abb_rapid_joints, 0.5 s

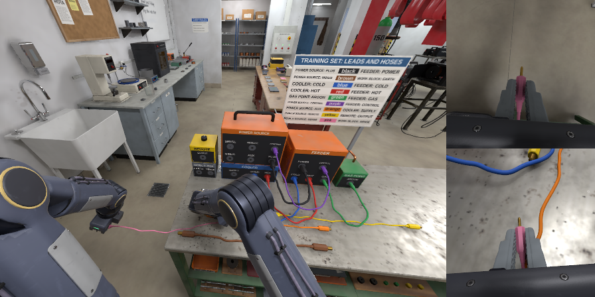R joints -50 70 -14 83 -45 70 139, 474 -15 17, 25 -66 -71, -93 -36 0, 12. L joints 0 15 -31 117 -57 39 103, 343 485 83, 0 45 -89, 100 0 0, 12. Torso joints 511. Base. Camera 60 11 690, 80 8 -59, 10 -100 0
T_ROB_R: MoveAbsJ [-49.7,69.6,-14.5,82.6,-45.3,70.4,138.8], vmax, fine, tool0;
T_ROB_R: g_MoveTo 11.7;
T_ROB_L: MoveAbsJ [0.3,15.2,-31.2,116.6,-56.9,39.4,103.3], vmax, fine, tool0;
T_ROB_L: g_MoveTo 11.7;
Set_torso [511.2];
Set_base [0.0,0.0,0.0];

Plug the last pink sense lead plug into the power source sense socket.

T_ROB_R: MoveAbsJ [-50.8,65.2,-14.6,83.2,-44.6,73.3,136.1], vmax, fine, tool0;
T_ROB_R: g_MoveTo 0.4;
T_ROB_L: MoveAbsJ [0.9,17.9,-31.9,117.2,-58.4,36.3,105.9], vmax, fine, tool0;
T_ROB_L: g_MoveTo 0.3;
Set_base [0.0,0.1,0.0];
